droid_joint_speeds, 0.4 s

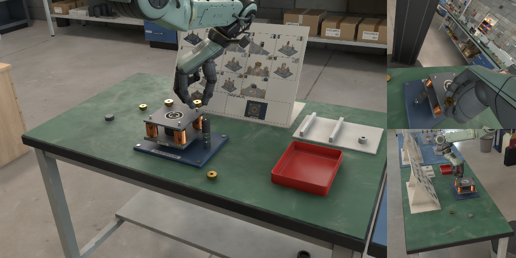R joints -5 43 38 25 -108 -136, 603 115 124, 0 0 -100, -80 60 0, 16, tips 20 37 148, 32 72 150, 9 73 150, -13 52 67. Torso joints 824. Base. Camera -84 -589 565, 61 64 -47, 71 -71 -5

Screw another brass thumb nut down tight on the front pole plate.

[-0.01, 0.00, -0.03, 0.00, 0.02, -0.01, 0.99, 0.000, 0.000, 0.000, 0.000, 0.000, 0.000, 0.000, 0.000, 0.000, 0.000, 0.000, 0.000, 0.000, 0.000, 0.000, 0.000]
